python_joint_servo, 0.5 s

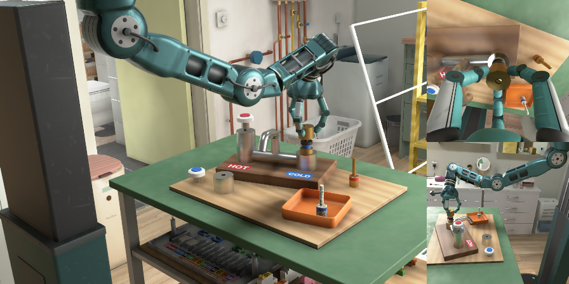R joints 10 55 53 41 -102 104, 647 -31 163, 0 0 -100, -23 -97 0, 39, tips 0 -27 152, 25 14 152, -24 14 152. Torso joints 757. Base. Camera -512 -925 631, 63 70 -32, 73 -68 -6
arm.servo_j([0.179, 0.963, 0.926, 0.715, -1.780, 1.820])
arm.gripper.move(0.039)
arm.move_thumb(0.000, -0.027, 0.152)
arm.move_index(0.025, 0.014, 0.152)
arm.move_middle(-0.024, 0.014, 0.152)
torso.move(0.757)
base.move(0.000, 0.000, 0.000)

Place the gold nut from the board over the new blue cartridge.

arm.servo_j([0.181, 0.950, 0.836, 0.703, -1.702, 1.751])
arm.gripper.move(0.024)
arm.move_thumb(0.000, -0.014, 0.147)
arm.move_index(0.008, 0.007, 0.145)
arm.move_middle(-0.008, 0.007, 0.145)
